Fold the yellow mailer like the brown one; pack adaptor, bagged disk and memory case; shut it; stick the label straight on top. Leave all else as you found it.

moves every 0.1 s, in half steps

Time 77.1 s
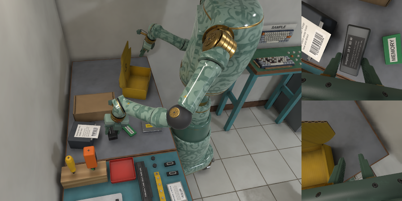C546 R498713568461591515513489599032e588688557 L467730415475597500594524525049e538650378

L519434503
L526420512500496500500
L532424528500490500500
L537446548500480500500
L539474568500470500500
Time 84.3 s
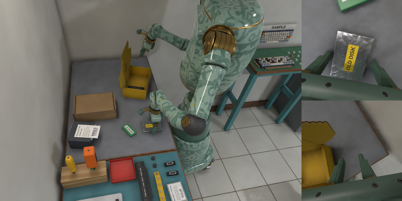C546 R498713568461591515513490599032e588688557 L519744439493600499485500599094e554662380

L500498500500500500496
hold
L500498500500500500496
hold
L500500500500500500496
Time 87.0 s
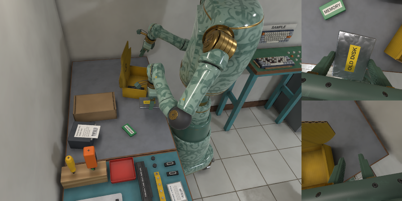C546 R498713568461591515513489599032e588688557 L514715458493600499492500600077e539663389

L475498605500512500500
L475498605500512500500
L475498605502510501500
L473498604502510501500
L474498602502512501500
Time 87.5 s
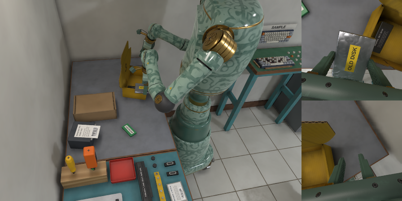C546 R498713568461591515513489599032e588688557 L507715486493600499502501600077e527669416

L474498602503512500500
L473498604503510500500e486498602
L473500604502510501500
L474500602502508501500
L474504600502506501500
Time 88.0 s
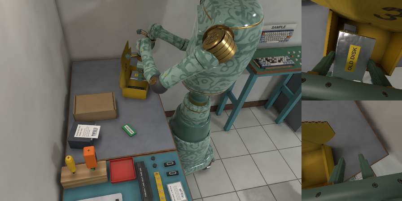C546 R498713568461591515513489599032e588688557 L499715514493600500512501599077e522667444

L477530584
L483560565
L491584535
L496592510
L500586497
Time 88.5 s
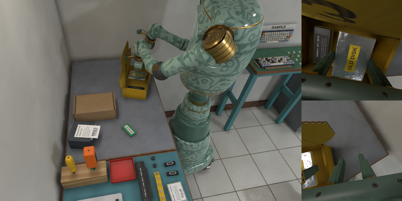C546 R498713568461591515513490599032e588688557 L496731528493600500513501599077e526664462

L501572496
L500552497
L500534497502500501510
L500516497500500500508
L500506497
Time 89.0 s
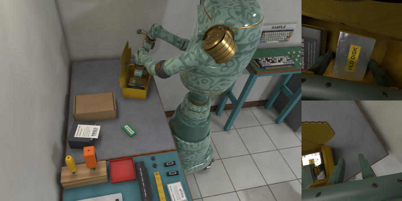C546 R498713568461591515513490599032e588688557 L496743528493600501513500599086e529664466

hold
hold
hold
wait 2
L500468500
L500434500
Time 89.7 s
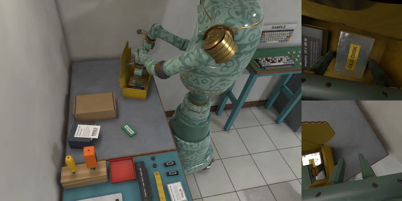C546 R498713568461591515513490599032e588688557 L496739528493600501513500599085e529665465

L498410499e476496466
L500402494500502500500e472492468
L498408472500508500500e473496452
L496424446500516500500
L494454418498520499500
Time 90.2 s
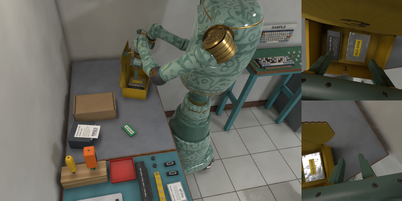C546 R498713568461591515513490599032e588688557 L495717520492600502521499598085e522665452

L492482400498522499497
L493496393498522499500
L493498390498522499500
L493498390498522499497
L493500390498522499500
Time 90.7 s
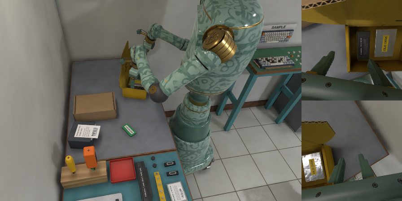C546 R498713568461591515513490599032e588688557 L493716492493600503540500592079e522666425

L491500391498520499497
L491498391500520500500
L493498393500522500497
L493498393498522499500
L494498394498522499497
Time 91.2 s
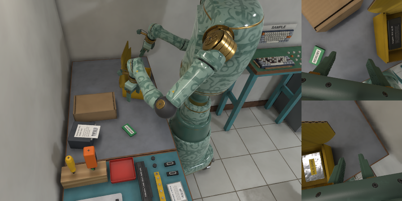C546 R498713568461591515513490599032e588688557 L491715464494600504557500582070e528662400

L491498394498520499500
L493498396500520500497
L493500396500522500500e541470432
L493510398500522500500
L492526408500520500500
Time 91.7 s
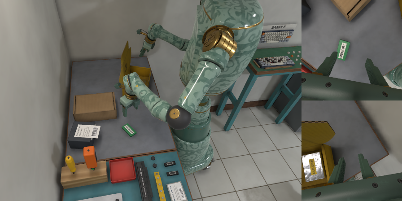C546 R498713568461591515513490599032e588688557 L489717437495600506572499570067e538653380

L496552435497514500500
L498570466
L499568489
L501552498
L502530501
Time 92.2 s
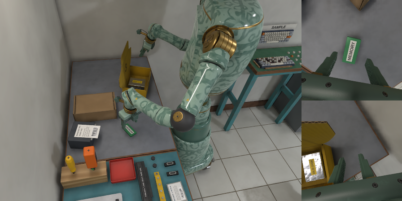C546 R498713568461591515513490599032e588688557 L489732430496600505575500566067e542656380

L502510501
hold
hold
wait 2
L498518499500502500500
L496536499
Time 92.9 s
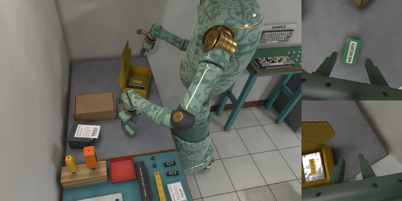C546 R498713568461591515513490599032e588688557 L488735430496600505575500566067e542657381

L497542500
L497540500
L500532500502502501500
L503524500
L501512498500500500500
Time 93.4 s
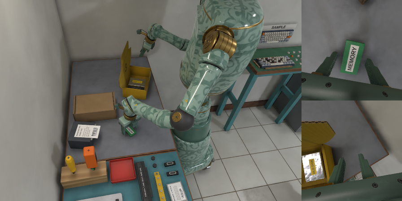C546 R498713568461591515513490599032e588688557 L488744430496600506576500565067e543661384

hold
hold
L502500501500500500494
hold
L500498500500500500494
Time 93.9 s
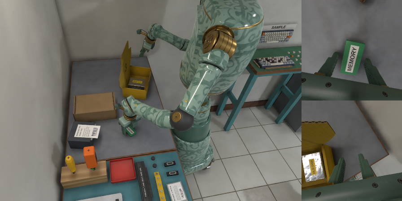C546 R498713568461591515513490599032e588688557 L488744430496600505576500565055e543662385

L500498500
L500498500500500500494
hold
L500500500500500500494
hold
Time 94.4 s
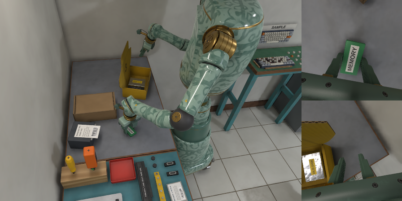C546 R498713568461591515513490599032e588688557 L488744430496600505576500565043e543662385

L500500500500500500494
hold
L500496500
L500488500
L500474500500500500494
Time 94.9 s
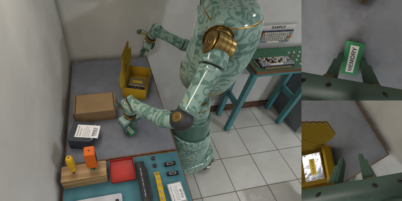C546 R498713568461591515513490599032e588688557 L488743430496600505576500565041e542661384

L502450501
L500436500
L500454500500500500500
hold
hold
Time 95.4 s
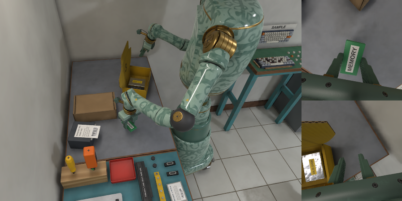C546 R498713568461591515513490599032e588688557 L488733430496600505576500565041e542657381

hold
L500466500
L502432504500498500500
L504416522500494500500
L505422546500488500500
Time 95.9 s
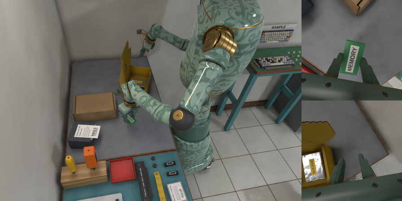C546 R498713568461591515513489599032e588688557 L488719433495600505574500568041e541652378

L507450578500480500500
L508480600501474498500
L510496610501472498500
L509500611500472500500
L510500610500474500500
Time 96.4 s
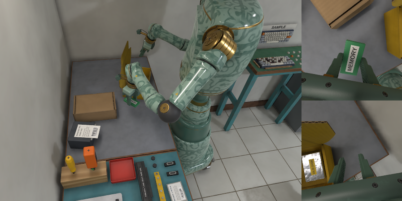C546 R498713568461591515513489599032e588688557 L490715460494600504556500583041e530659392

L510498610500474500500e469532590
L510498610500472500500
L510500610502472501500
L510500610502472501500
L509498609502472501500
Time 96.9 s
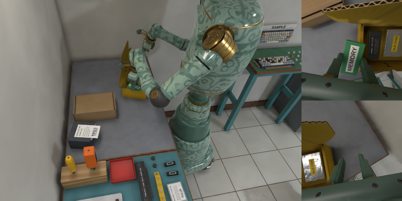C546 R498713568461591515513489599032e588688557 L493715489494600502533500594041e523665417

L510498610500472500500
L510498610500474500500
L510500610502478501500
L509502609502482501500
L510516601
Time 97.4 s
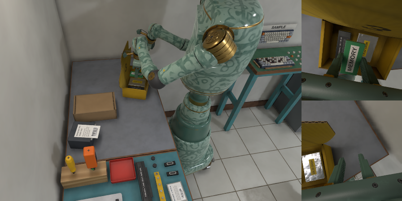C546 R498713568461591515513489599032e588688557 L495716518493600500513501599041e520664446

L507536589
L504566556
L502586523
L502586501
L500574497
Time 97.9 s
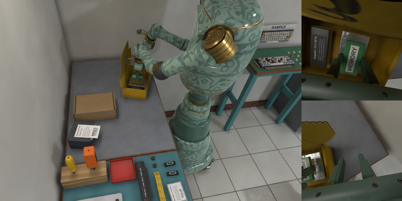C546 R498713568461591515513489599032e588688557 L496734528493600500513500599041e526664462

L500554497
L500534497502500501510
L500516497502500501509
hold
hold
hold
